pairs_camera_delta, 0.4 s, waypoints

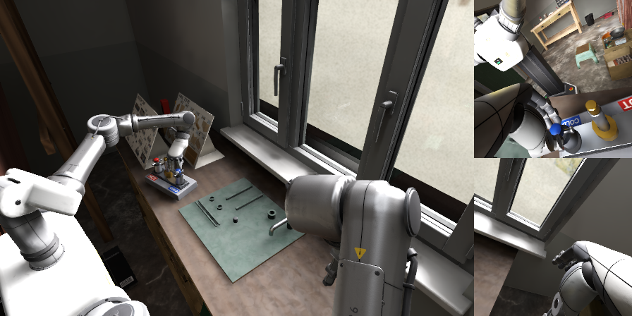R 218 196 513, 5 82 58, 96 -20 20, 104, tips 9 -10 133, 25 112 135, 7 113 135, -11 113 131. L -277 53 1312, 6 82 57, 37 -54 75, 18, tips 15 -32 134, 26 -65 136, 7 -67 135, -11 -46 63. Base. Camera 1690, -5 -82 -57

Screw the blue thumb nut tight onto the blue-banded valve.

R: position x=+1 y=+1 z=+0 rotation rx=+0.0 ry=+0.0 rz=+0.1 | L: position x=+1 y=+0 z=+1 rotation rx=+1.4 ry=+16.3 rz=+11.6 grip=-16 thumb thumb_x=+2 thumb_y=-25 thumb_z=-8 index index_x=-3 index_y=+13 index_z=-5 middle middle_x=+0 middle_y=+10 middle_z=-4 ring ring_x=+0 ring_y=-1 ring_z=-2 | base forward=+0 left=+0 turn_left=+0.0
